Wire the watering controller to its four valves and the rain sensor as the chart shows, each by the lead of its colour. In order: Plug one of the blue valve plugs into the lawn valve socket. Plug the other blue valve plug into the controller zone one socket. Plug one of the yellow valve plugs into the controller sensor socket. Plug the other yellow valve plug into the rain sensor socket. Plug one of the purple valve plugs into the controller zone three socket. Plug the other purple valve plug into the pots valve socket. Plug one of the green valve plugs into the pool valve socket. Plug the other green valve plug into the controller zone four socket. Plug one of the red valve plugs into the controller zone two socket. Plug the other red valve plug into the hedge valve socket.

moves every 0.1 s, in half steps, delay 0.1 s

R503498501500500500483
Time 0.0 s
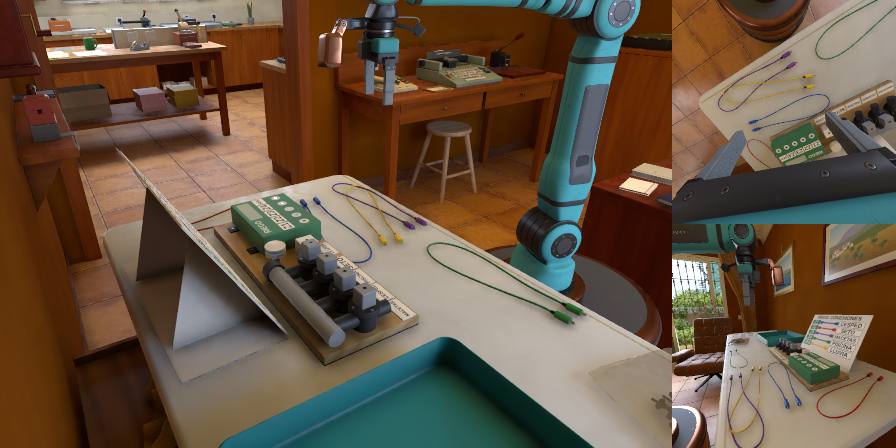C527 R523561527500600500526500404110

R495506503
R484520508500502500467
R469538514503508505500
R457554521506518511483
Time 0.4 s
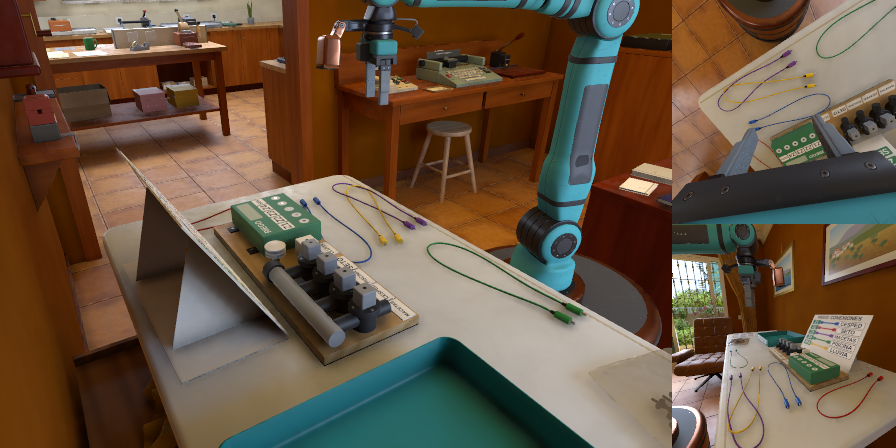C527 R520565528499600501524501403066

R451562524508528519500
R451562526510536522483
R451560524511540526500
R454558525514542526483
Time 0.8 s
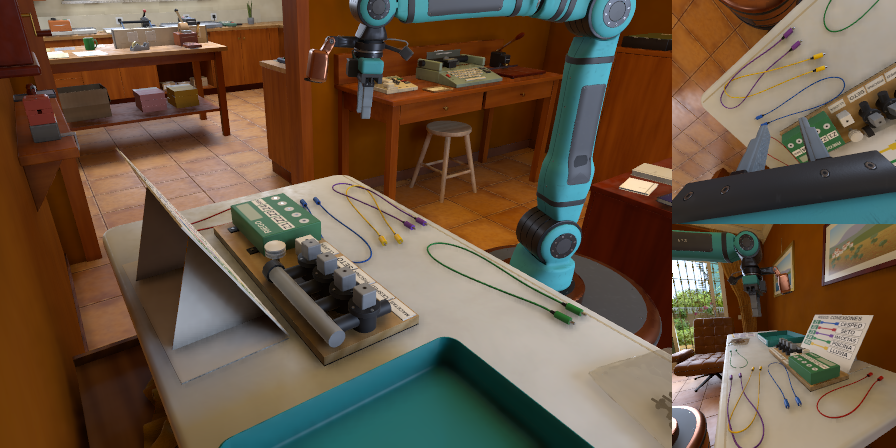C527 R512575532489599507505507400031

R453558523514544526500
R455558522514544526500
R453556523512544527500
R456556524512544527500
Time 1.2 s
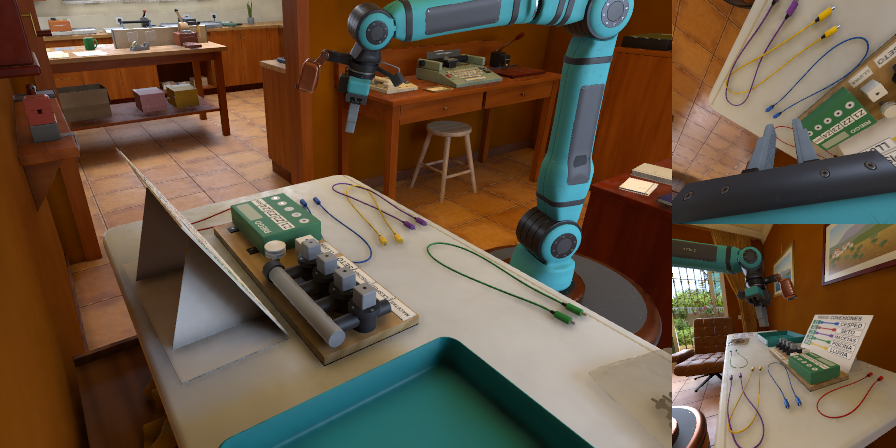C527 R504584535479596518480513403024

R456554524512544527500
R456556524514544526500
R455556522514544526500
R455558522514542526500
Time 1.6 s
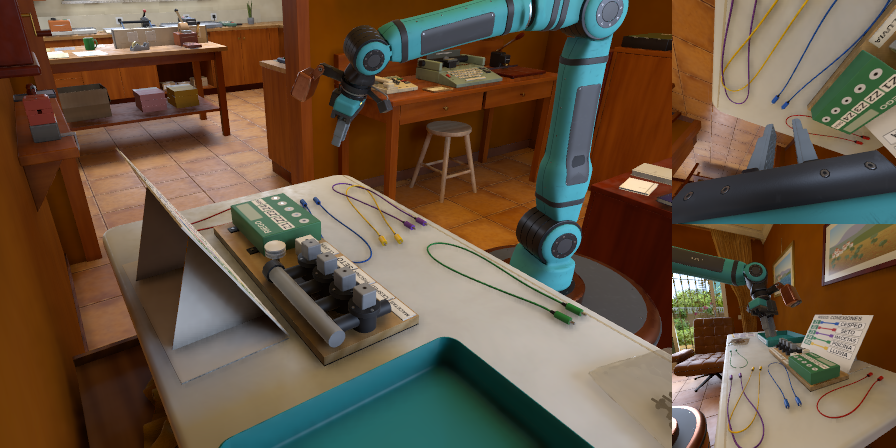C527 R498592538472592529459515410024

R455556522512542527500
R458556523512542527500
R458558523514544526500
R459558522514544526500
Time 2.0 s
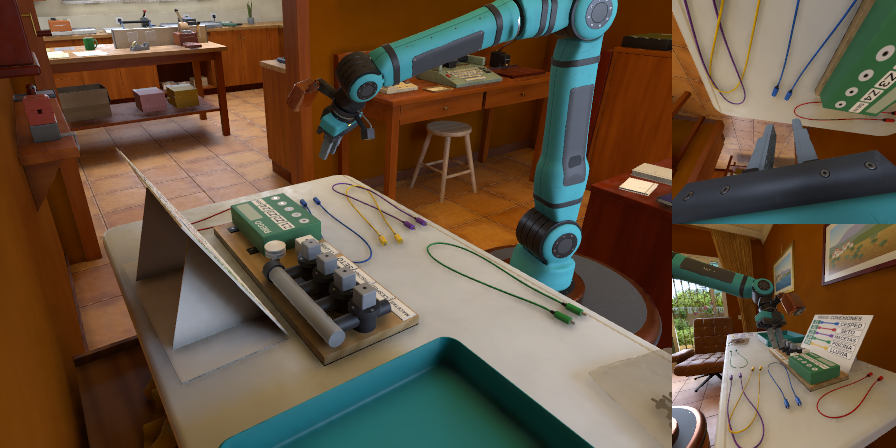C527 R491601542468585542437513424024

R459558522514544526500
R462560523514544526500
R465562523514544526500
R469564523514544526500
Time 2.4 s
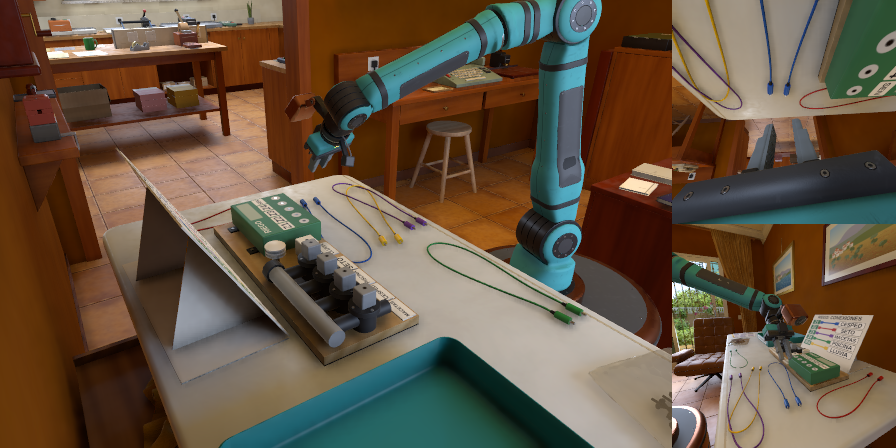C527 R484612546468576557417507444024

R472568524512540523500
R474570523510532519500
R478568523508522514500
R485560519505514509500
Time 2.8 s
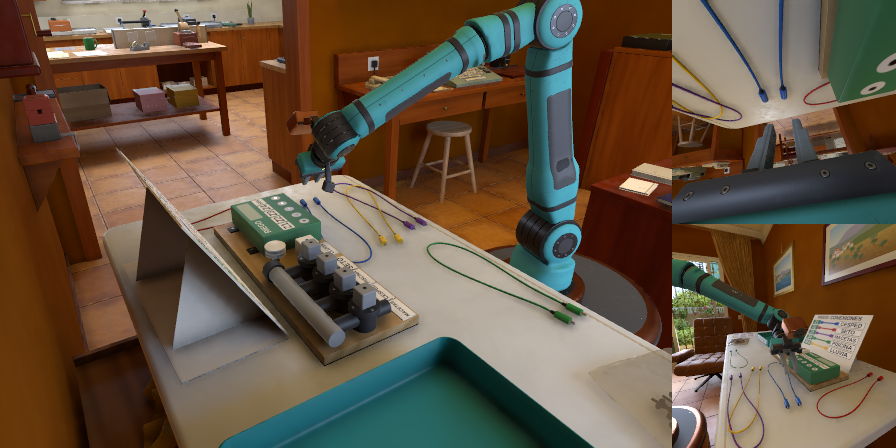C527 R480622549471570566409501459024

R491542514
R498524508
hold
hold
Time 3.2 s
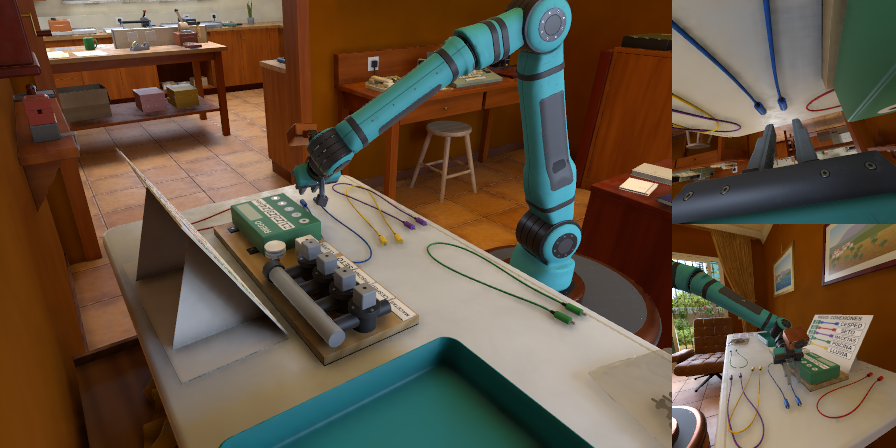C527 R479628550472569567408500462024

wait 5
R503496501
R503494501
hold
hold
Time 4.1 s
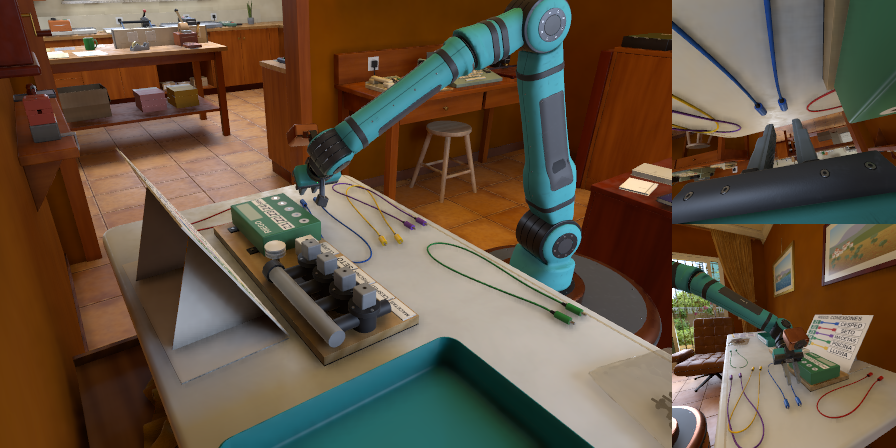C527 R479628551472569567408500462024

hold
R499500503
R494514514500496500500
R487528527500494500500
R484546534500492500500
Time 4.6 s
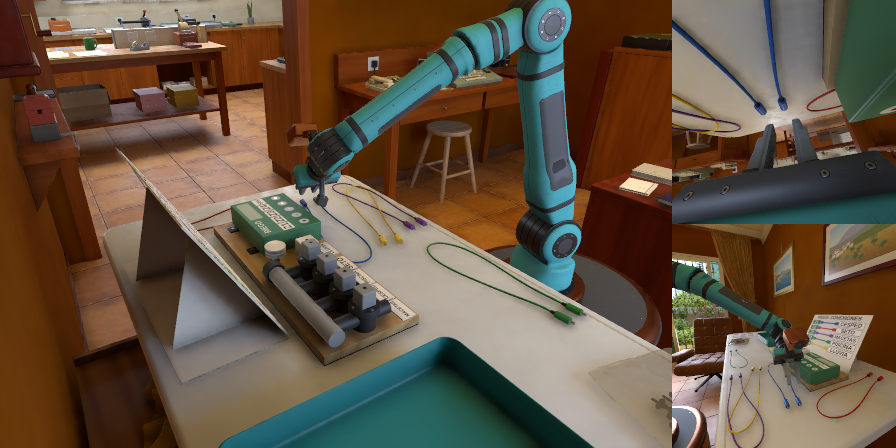C527 R479628551472569567408500461024

R485552531500492500500
R491550521
R496540514
R499524507
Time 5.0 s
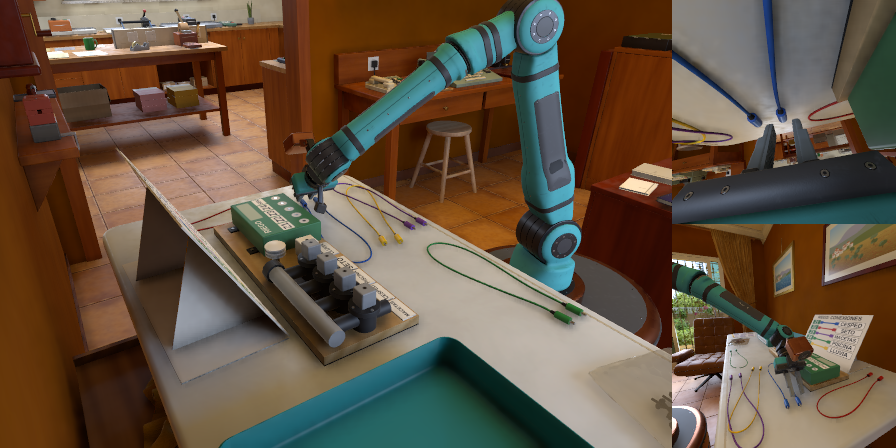C527 R476636556469569566409500457024

hold
hold
R502500499498500501476
hold
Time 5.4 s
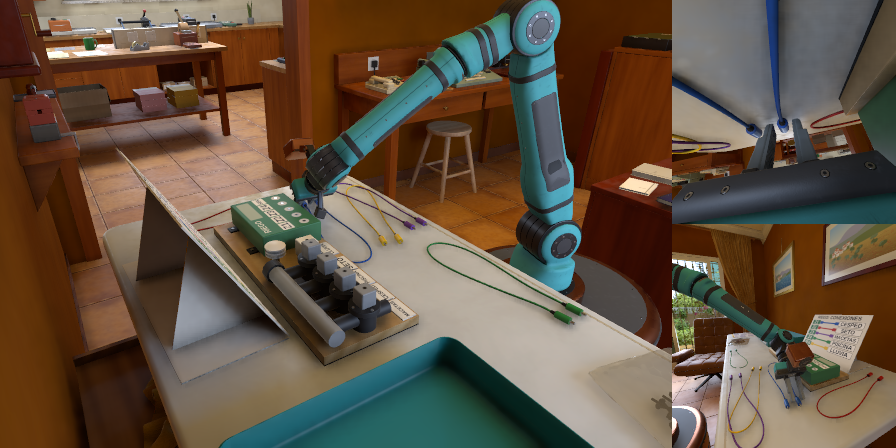C527 R476639557469569566410500457024

R502498499
hold
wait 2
R503476494
R506450486
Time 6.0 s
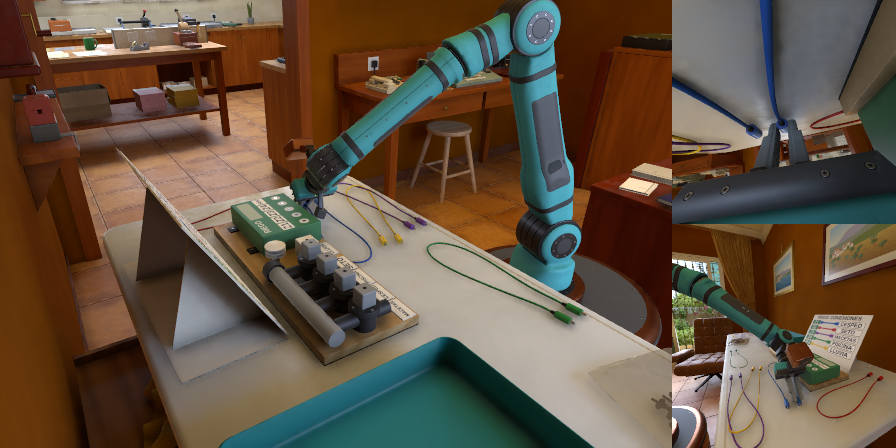C527 R476639556469569565410500457012

R508416477494502501500
R509394470487506500500
R512382467473512501500
R512380459462518502500
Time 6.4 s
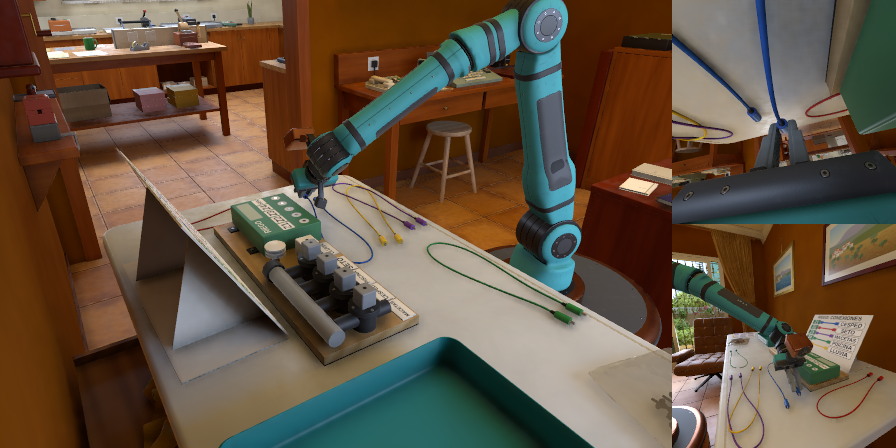C527 R477627553470571563409498459012

R517386450455520501500
R520394439453522500500
R523406424451522501500
R527420411451522501500
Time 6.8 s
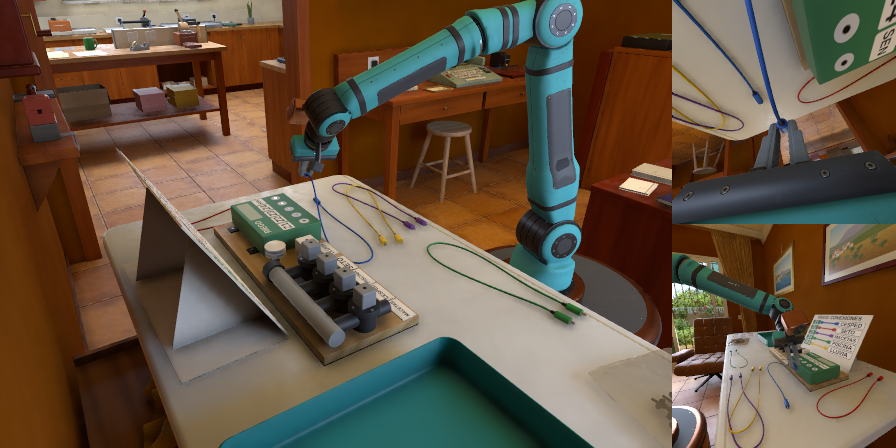C527 R479610545475584548405489470012

R531438397451522501500
R535454391451522501500
R535472384451522501500
R536484381450520500500
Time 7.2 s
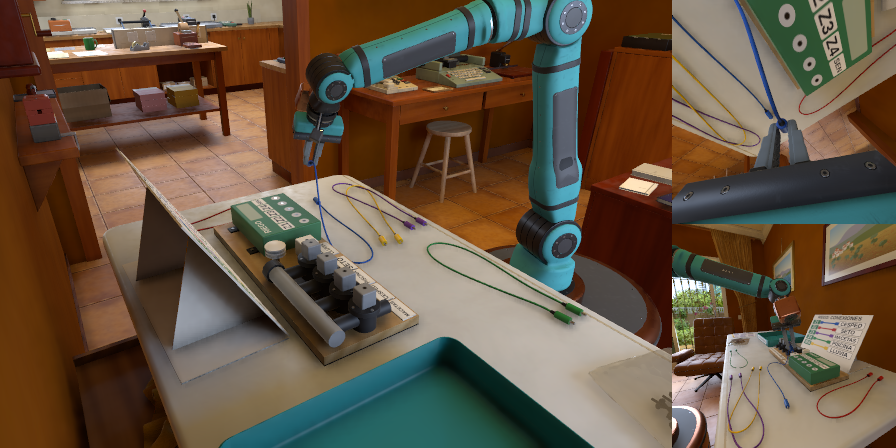C527 R484600528479594525402482488012

R537492378450520500500
R537494378448522501500
R539496377449522502500
R539496377449522502500
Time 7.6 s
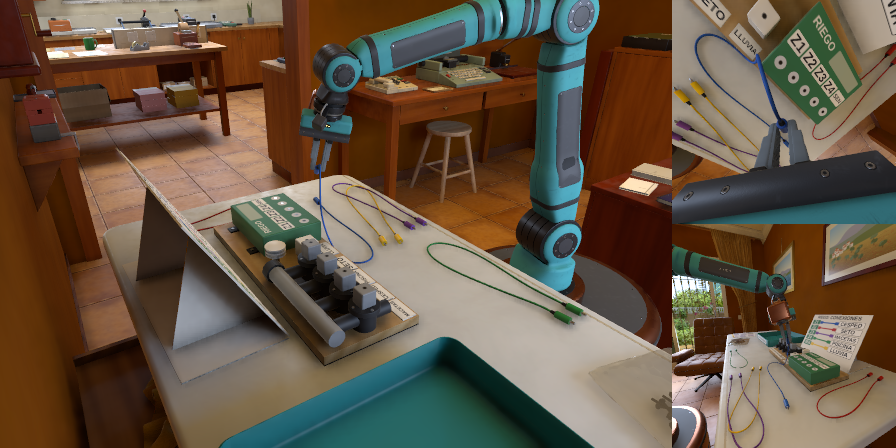C527 R489599511480598505402480502012

R539496377451522501500
R537496378450522500500
R539496377450522500500
R537496378448522501500
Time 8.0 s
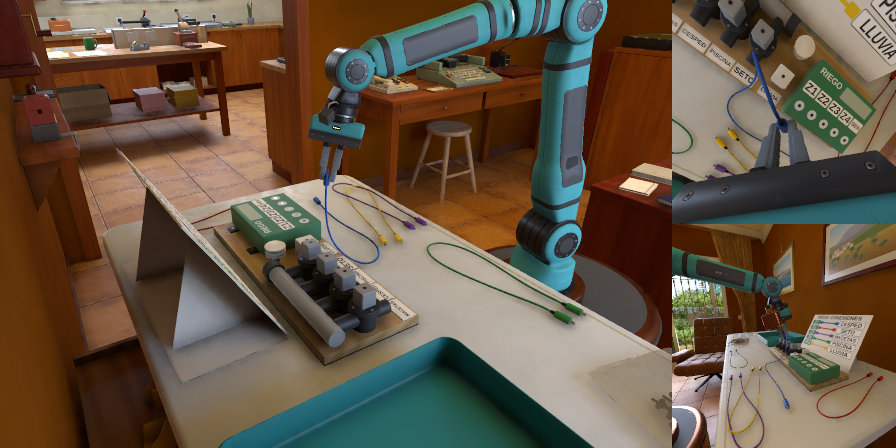C527 R495598490478595479404483521012

R537496378449522502500
R537498378449522502500
R534502377451522501500
R531508377451522501500
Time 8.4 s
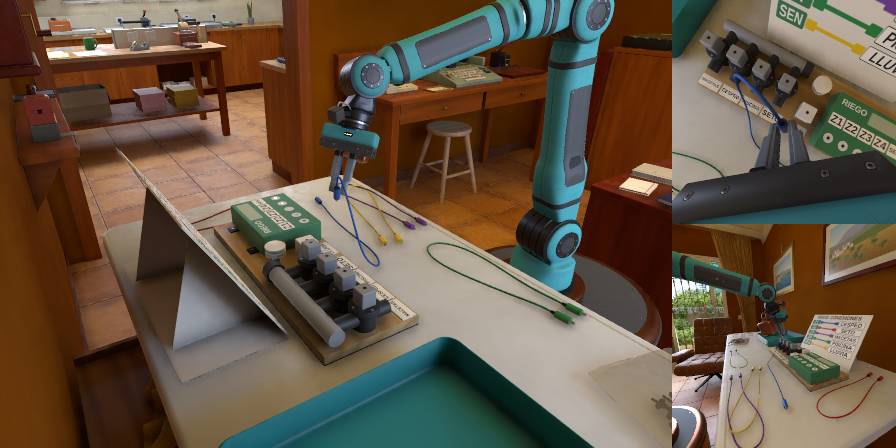C527 R501598471474586457407489536012

R529516376455520501500
R526524379460518501500
R520530389470514500500
R514534404480508501500
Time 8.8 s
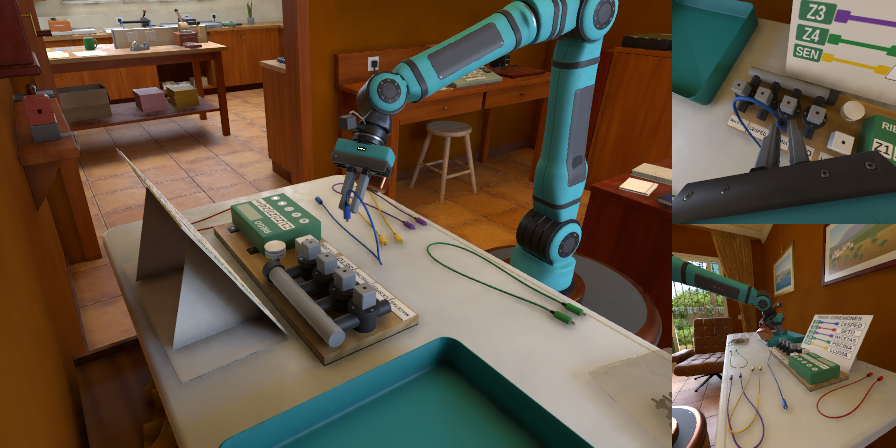C527 R505601452468575442411498546013

R510532425
R507528442
R504518466
hold
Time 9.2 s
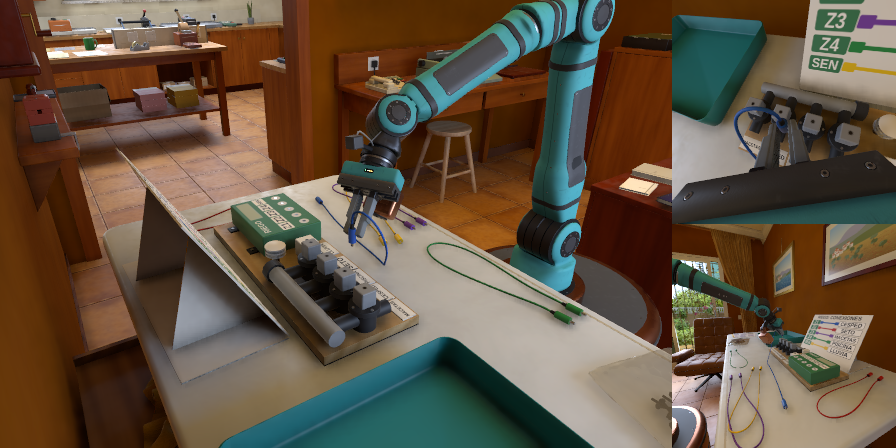C527 R506606441467573440412500548013

R502502495
hold
hold
hold
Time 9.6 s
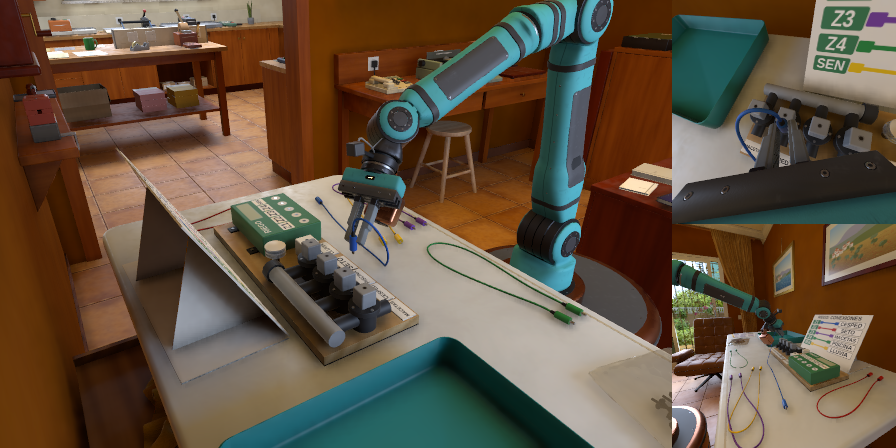C527 R506606440467572440412500548013

hold
R495498491
R489500483501500502500
R483504473
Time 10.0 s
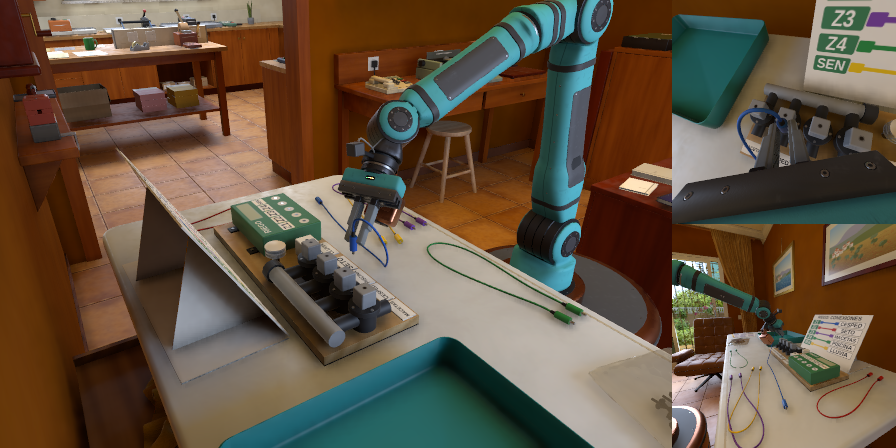C527 R505606440467573440412500548013

R480508467500500504500
R484512470
R488516477
R493516488
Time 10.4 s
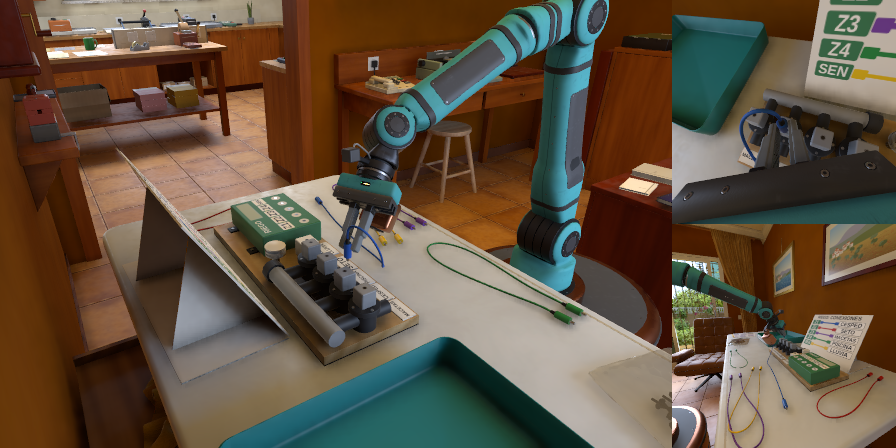C527 R502609434466572440412498548013

R497516495
R500516500
R501516502
R501516502
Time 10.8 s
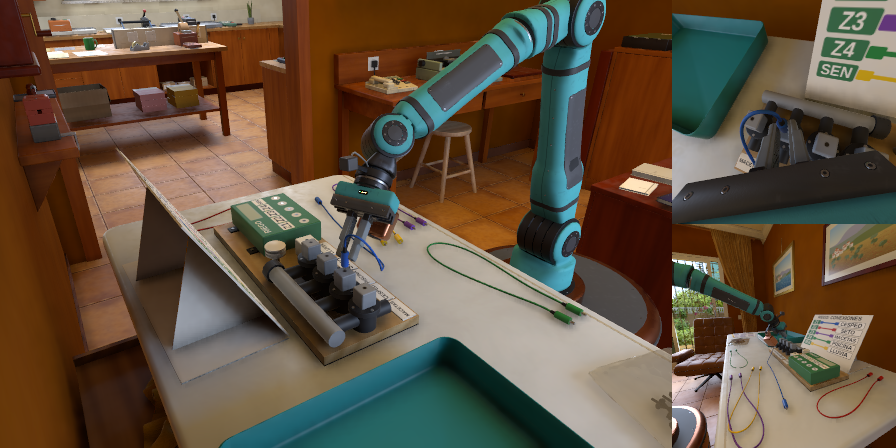C527 R502611433465572440412498548013

R501520502
R501524502
R501528502
R501528502
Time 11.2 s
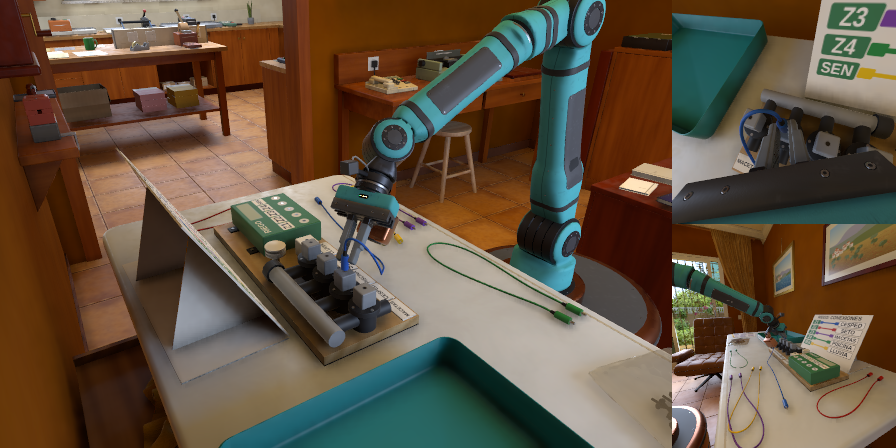C527 R502613434465571439412497548013

hold
hold
hold
R503506501
